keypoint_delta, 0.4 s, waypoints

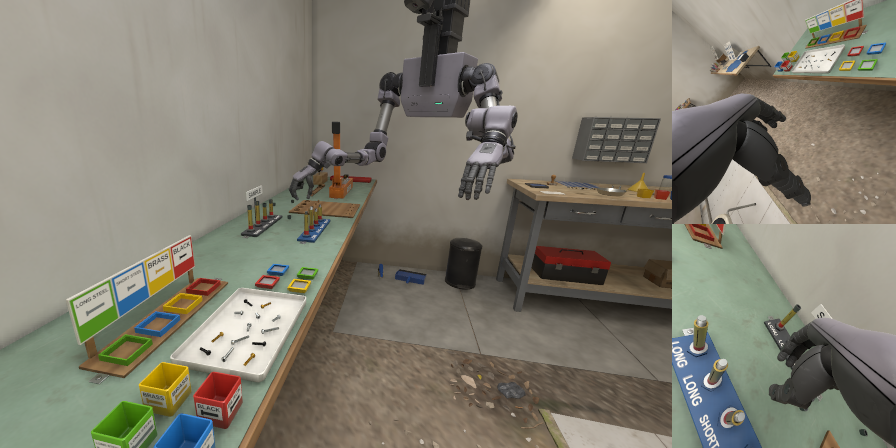R -142 324 1386, 0 100 2, -94 1 -33, 36, tips 15 21 124, 23 72 125, 5 72 125, -11 40 66, -27 38 59. L 393 181 889, 0 100 0, 67 0 75, 96, tips 15 12 123, 26 -105 124, 5 -106 125, -16 -106 122, -40 -102 103. Base. Camera 464, 1 31 95, 100 -2 0

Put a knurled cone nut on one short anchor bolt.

R465524645509500481493500516t500500500i500499500m500499500r500500500l500500500 L500500500500500500500500500t500500500 B500500500
